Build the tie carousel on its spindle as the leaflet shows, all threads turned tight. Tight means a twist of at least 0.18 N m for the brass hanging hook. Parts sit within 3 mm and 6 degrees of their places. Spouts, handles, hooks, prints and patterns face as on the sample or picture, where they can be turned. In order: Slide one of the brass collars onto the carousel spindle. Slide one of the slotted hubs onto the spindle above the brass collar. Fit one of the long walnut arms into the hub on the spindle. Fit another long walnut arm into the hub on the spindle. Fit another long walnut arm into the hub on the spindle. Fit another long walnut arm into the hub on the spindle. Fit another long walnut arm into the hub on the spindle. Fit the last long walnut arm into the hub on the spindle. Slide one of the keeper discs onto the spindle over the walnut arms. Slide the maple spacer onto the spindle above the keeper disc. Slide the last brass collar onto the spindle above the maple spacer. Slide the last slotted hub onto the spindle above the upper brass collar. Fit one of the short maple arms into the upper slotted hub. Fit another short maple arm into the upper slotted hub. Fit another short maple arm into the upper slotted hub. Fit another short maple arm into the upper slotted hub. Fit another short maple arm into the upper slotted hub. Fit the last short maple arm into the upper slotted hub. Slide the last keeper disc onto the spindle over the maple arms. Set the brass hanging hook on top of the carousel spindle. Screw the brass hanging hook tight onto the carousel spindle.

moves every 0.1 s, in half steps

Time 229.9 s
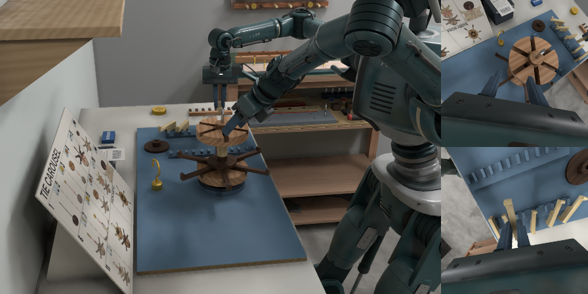C526 R500658642498600498400498492011e567601679 L507636545449579535560504580052e564554470

R518456402500460500500 L521516399e537520407
R519456404500462500500 L519516400501498502500e537548392
R519456404500462500500 L518518398501496502500e544570382
R519454404500462500500 L519516400e555570392
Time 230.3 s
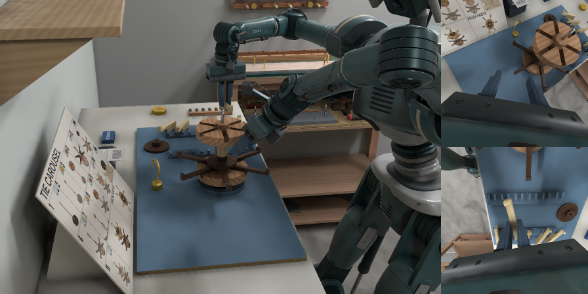C526 R504649621498600498407498464011e558601675 L511640524448578535559503581052e573563447

R519454404502460499500 L519516400500498500500e567568405
R519456404502460499500 L517516405498498501500e572564420
R519458404500462500500e434484450 L514514424e563554439
R519458404500462500500e435480443 L511508445500498500500
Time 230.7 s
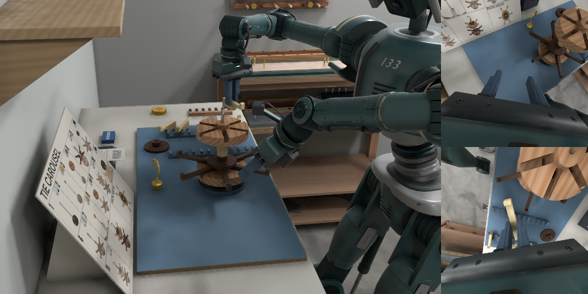C526 R508639600498600499422498438011e544599666 L516643505448578535558503581052e588576429

R517462405500462500500e438476440 L505504472
R519466404500462500500e439480431
R518472402500462500500e442482423
R519480400500462500500
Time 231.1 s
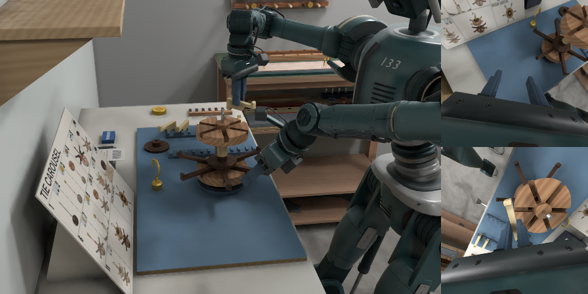C526 R513632580498600499442499418011e531594651 L516643501448578534558503582052e591578427

R518494407500464500500
R515506421500470500500
R507524451500482500500
R500532480498492501500
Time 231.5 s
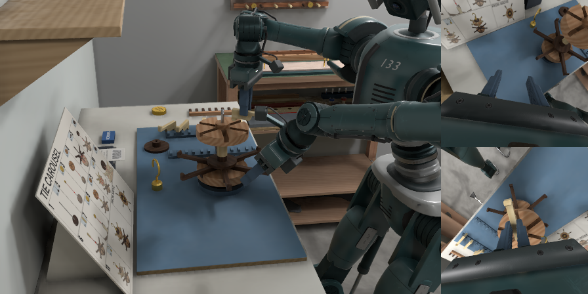C526 R516633563499600500461499408011e523594636 L516643501448578534557503582052e591578427

R498524496
hold
hold
hold
hold
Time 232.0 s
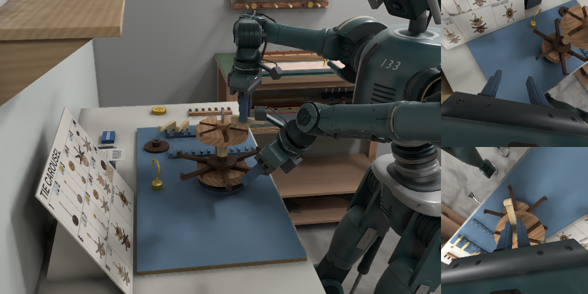C526 R515636563498600499462498408011e523595637 L516643501448578534557503582052e591578427

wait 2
R498502501
R496504502499500498500
R495508502
R495510502499498498500
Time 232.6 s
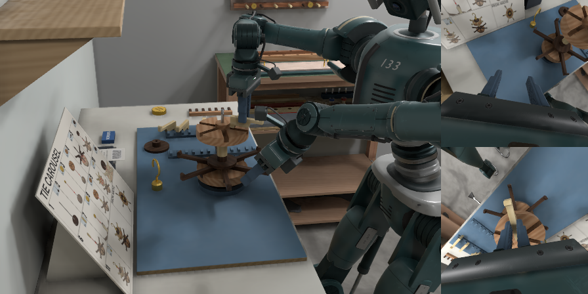C526 R515636563499600499462498408011e523596637 L516643501448578534557503582052e591578427

R496510502
R498510501
R499512503
R499512503
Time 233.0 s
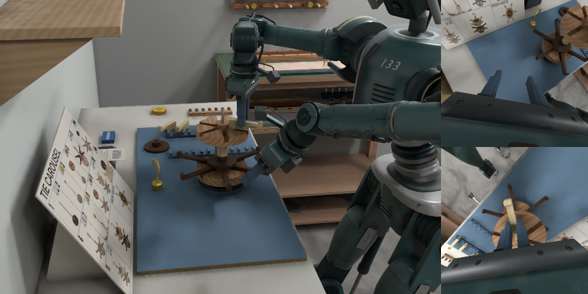C526 R514639563500600498463498407011e524597638 L516643501448578534557503582052e591578427

R498510501
R500510500502502499500
R500512500
R500512500500502500500
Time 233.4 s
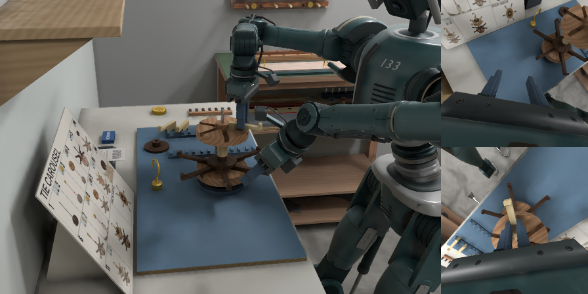C526 R514641563500600499462499407011e523598638 L516643501448578534557503582052e591578427

R500508500500502500510
R500504500500500500509
hold
hold
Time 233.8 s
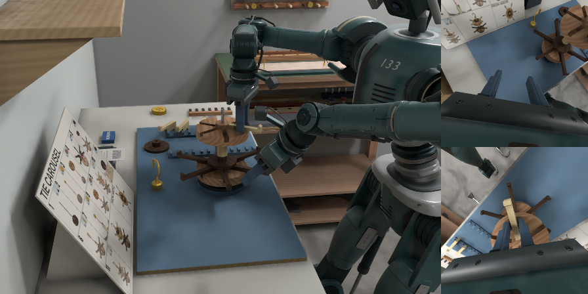C526 R514642563500600499462499408020e523599638 L516643501448578534557503582052e591578427

hold
hold
R500478500
R499458507500502500500
R497458538500512500500
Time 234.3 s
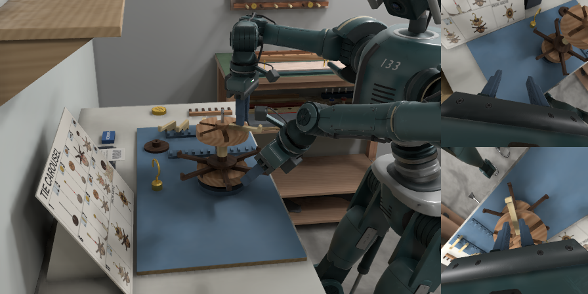C526 R514637564500600499461499408020e524597638 L516643501448578534557503582052e591578427

R494474575500522500500
R493496597500528500500
R493514602500532500500e557504584
R493528602500532500500
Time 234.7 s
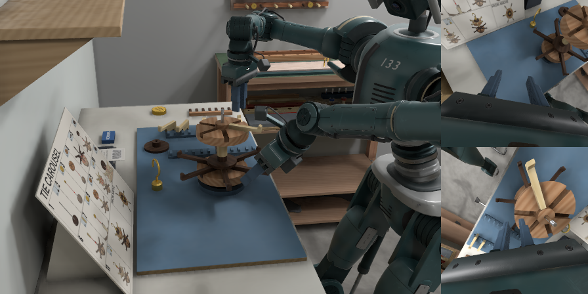C526 R512637585499600498442498419020e533597654 L516643501448578534557503582052e591578427

R492534600502532499500
R493540597502530499500
R493542597500532500500
R493542597500532500500
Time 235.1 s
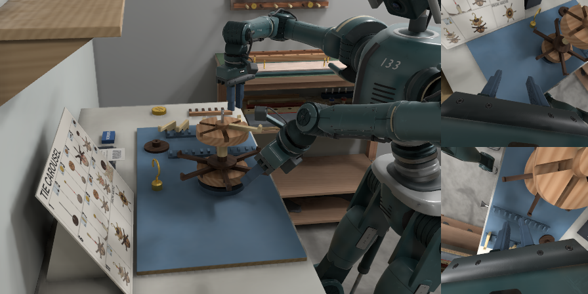C526 R510645606499600499424498435020e548600669 L516643501448578534557503582052e591578427

R492542595503530501500
R492544595503530501500
R492546595500530500500
R492544595500532500500
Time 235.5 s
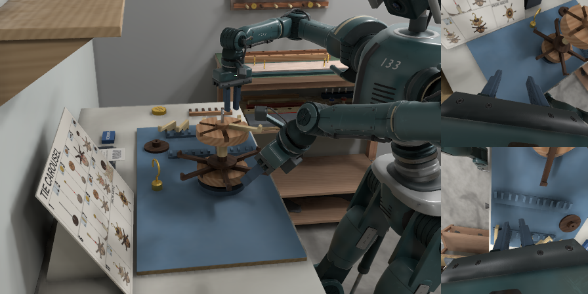C526 R509654624499600499413499451020e562602677 L516643501448578534557503582052e591578427

R493544597502532499500
R493544597502530499500
R494546595500530500500
R492546591501530502500
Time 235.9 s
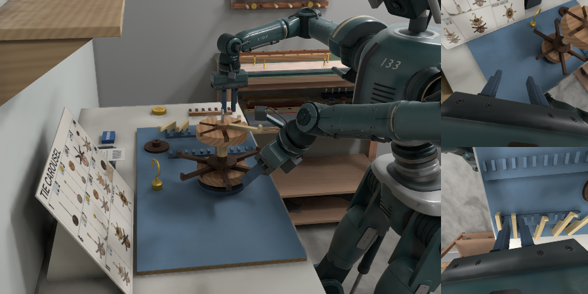C526 R507663644499600500404499472020e572601681 L516643501448578534557503582052e591578427

R493546584501528502500
R495544557500518500500
R499540531502510499500
R500524509
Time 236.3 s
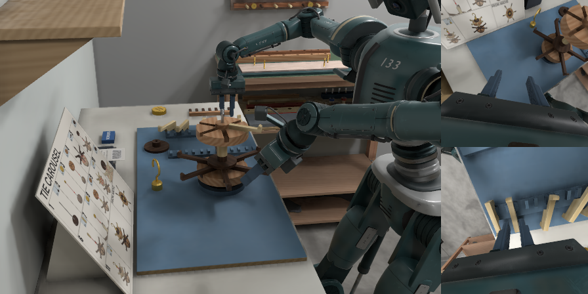C526 R506674657500600500401500487020e575601682 L516643501448578534557503582052e591578427

R501510502
hold
hold
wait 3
R500512500
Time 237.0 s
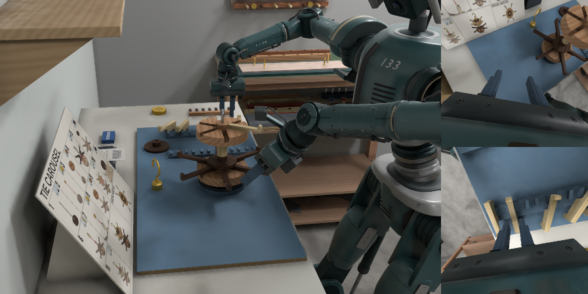C526 R506674657499600501401499487020e575601682 L516643501448578534557503582052e591578427

R500526500501500502500
R500532500
R500528500
R500518500
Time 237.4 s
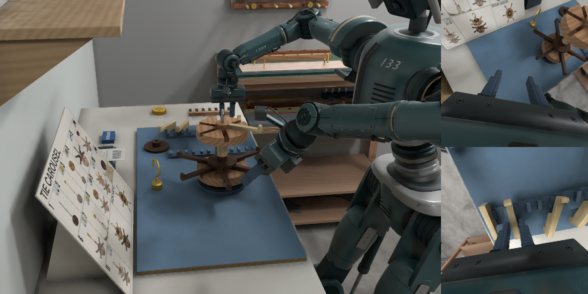C526 R506680657498600501401499487020e574602681 L516643501448578534557503582052e591578427

hold
hold
R500500500500500500480
hold
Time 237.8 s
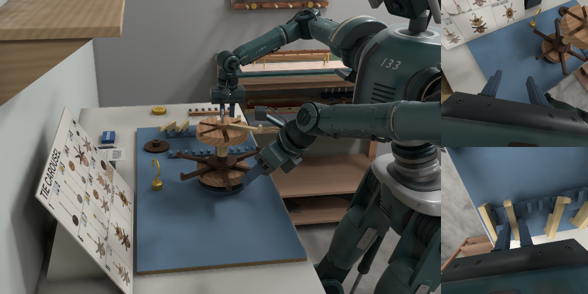C526 R506681657498600501401499487013e573602681 L516643501448578534557503582052e591578427

hold
hold
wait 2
R500476500
R500452500
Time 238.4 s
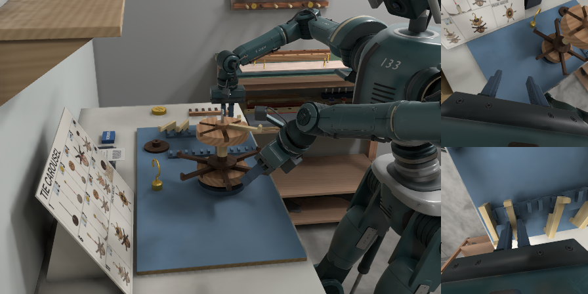C526 R506679657498600501401499487011e574602681 L516643501448578534557503582052e591578427

R500430491500492500500
R501424478500484500500
R503438463500474500500
R504458455499466498500
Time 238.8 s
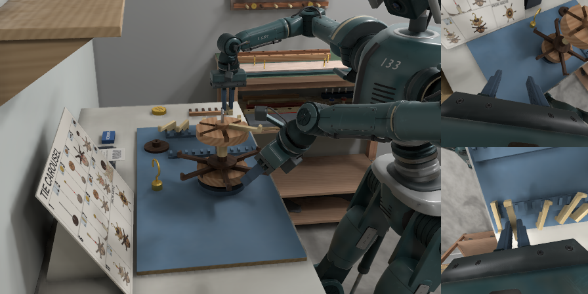C526 R506665653498600501403498476011e576600682 L516643501448578534557503582052e591578427

R504470450499462498500
R504472450500460500500
R504472450500460500500
R504472450500460500500
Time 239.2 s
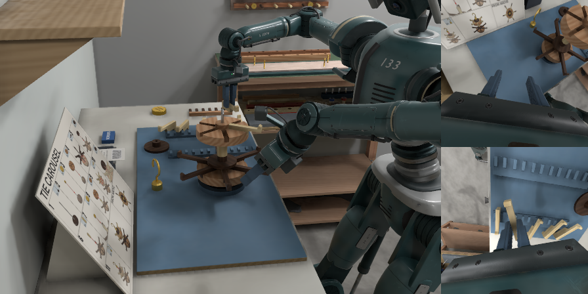C526 R507658643498600501414499449011e573601681 L516643501448578534557503582052e591578427

R504472450500462500500
R504472450499462498500
R504472450499462498500e472498491
R504472450500462500500e469496490
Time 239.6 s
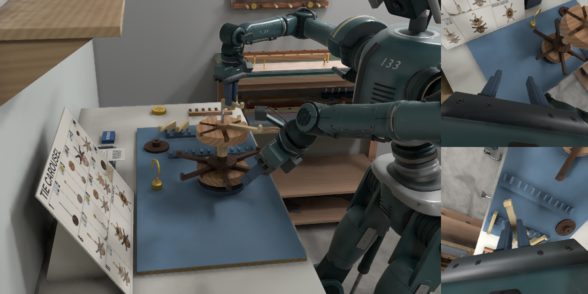C526 R508652632498600500432499427011e567601679 L516643501448578534557503582052e591578427

R504470450500462500500e468494488
R505472452500462500500e467496489
R504472450500462500500e467496484 Le501500502
R504472450500462500500
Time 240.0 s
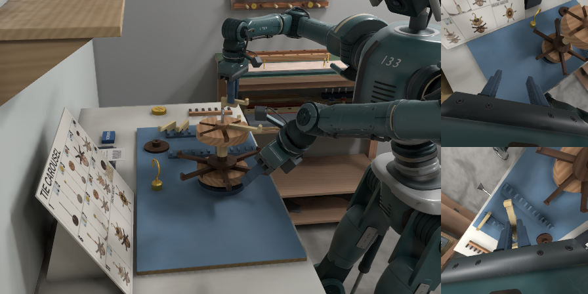C526 R509646621498600500456499410011e561600676 L516643501448578534557503582052e591577427

R504472450500462500500
R504472450499462498500
R504474450499460498500
R504474450500460500500
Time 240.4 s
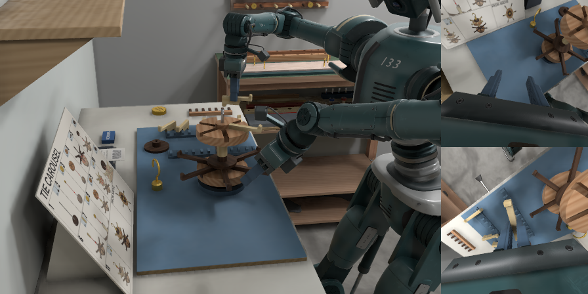C526 R510640610498600500484499401011e552599672 L516643501448578534557503582052e591577428

R504474450500462500500
R504474450500464500500
R504476450500464500500
R504478450500462500500
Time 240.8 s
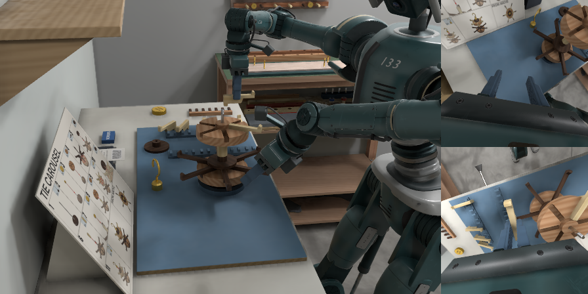C526 R511634600498600500511500401011e544598666 L516643501448578534557503582052e591577428

R503480448500460500500e462488464
R503482448500462500500e464486463
R505486447500462500500e466488463
R506492445500462500500
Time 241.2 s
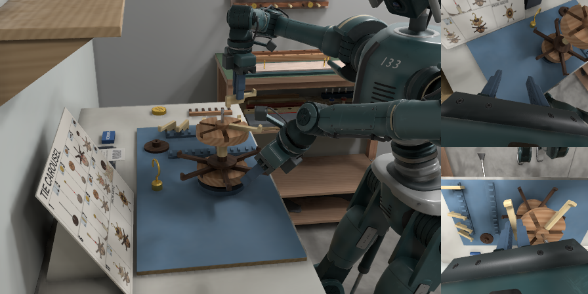C526 R512631590498600499536500407011e536595658 L516643501448578534557503582052e591577428

R504502446500462500500
R504510450500466500500
R500524465500478500500
R499532483500490500500
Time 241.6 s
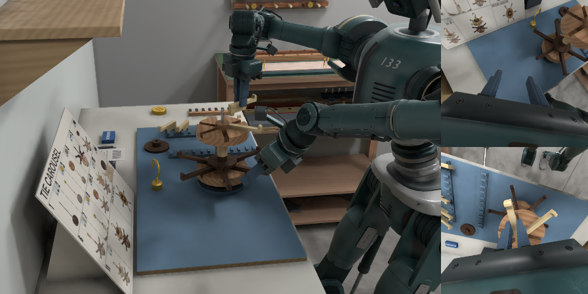C526 R513632579498600500559501419011e530596650 L516643501448578534557503582052e591577428

R499524494
hold
hold
R500500500
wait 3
R498502501
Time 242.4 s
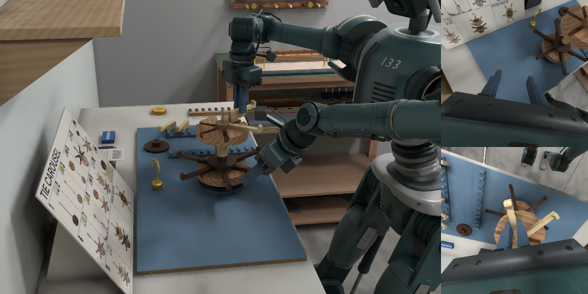C526 R513636577498600499561501421011e530597649 L516643501448578534557503582052e591577428

R497506499499500498500
R497508497497500499500
R497510497
R497510499
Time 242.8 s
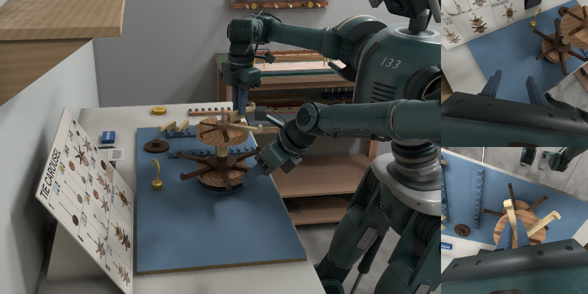C526 R512637577499600498561499421011e530598650 L516643501448578534557503582052e591577428

R498510501
R500512500
R500512500
R500512500
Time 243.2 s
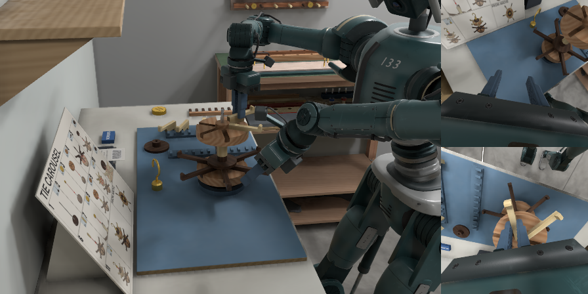C526 R512640577499600498561499421011e530599650 L516643501448578534557503582052e591577428

R500510500
R500510500
R500510500
R500508500500500500510
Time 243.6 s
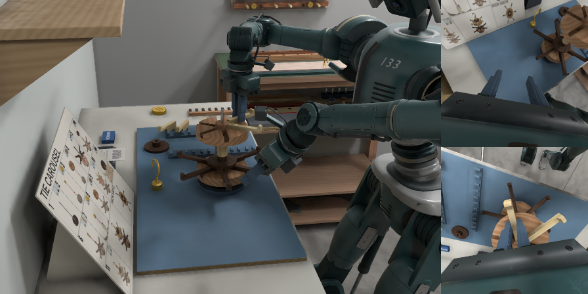C526 R512642577499600498561499421011e530600650 L516643501448578534557503582052e591577428

R500502500500500500509
R500500500
hold
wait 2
R500478500
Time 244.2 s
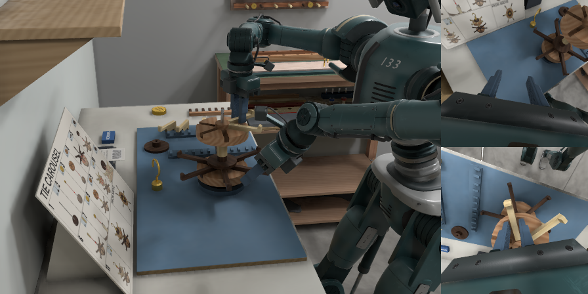C526 R512642577499600498561499421020e530601650 L516643501448578534557503582052e591577428

R497458503500502500503
R491458519500514500500
R488474538500528500500
R484488549500536500500 L500500500
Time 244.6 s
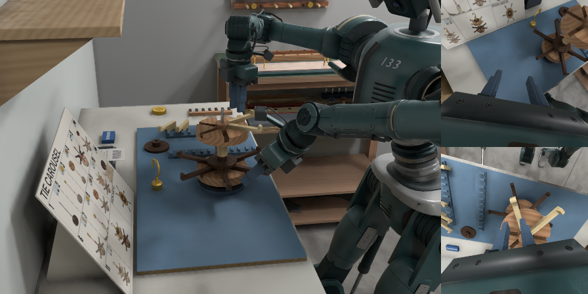C526 R511635581499600498552499415023e532598652 L516643501448578534557503582052e591577428

R485498550499538498500
R484506549501538497500
R484510549502538499500
R484514549500538500500e528500529
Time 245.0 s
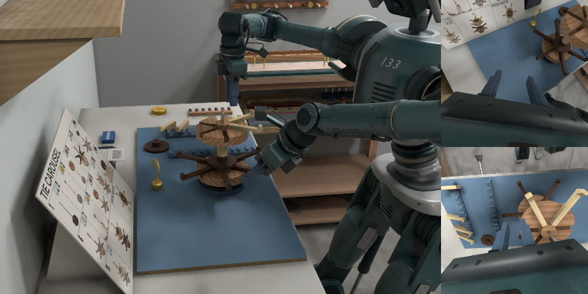C526 R507636591499600499527499404023e537598659 L516643501448578534557503582052e591577427

R484518549500540500500e532498532
R486520548500538500500
R485520546500538500500
R485520546499538498500
